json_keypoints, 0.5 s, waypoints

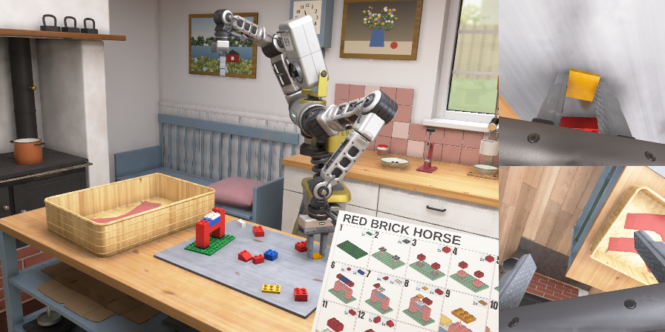R 399 -63 536, 0 0 -100, 0 100 0, 110. L 100 508 23, 0 0 -100, 96 26 0, 31. Base. Camera 393 1793 618, -6 -97 -24, -100 5 3
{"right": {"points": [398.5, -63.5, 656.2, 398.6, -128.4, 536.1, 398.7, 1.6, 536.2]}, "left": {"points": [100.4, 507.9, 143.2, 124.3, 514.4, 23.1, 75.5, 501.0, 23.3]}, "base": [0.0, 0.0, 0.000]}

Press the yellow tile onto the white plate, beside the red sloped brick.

{"right": {"points": [399.2, -64.3, 655.9, 399.3, -129.1, 535.8, 399.4, 0.9, 536.0]}, "left": {"points": [139.6, 495.7, 183.2, 159.5, 499.3, 63.1, 119.1, 491.8, 63.2]}, "base": [-0.2, -0.1, 0.000]}
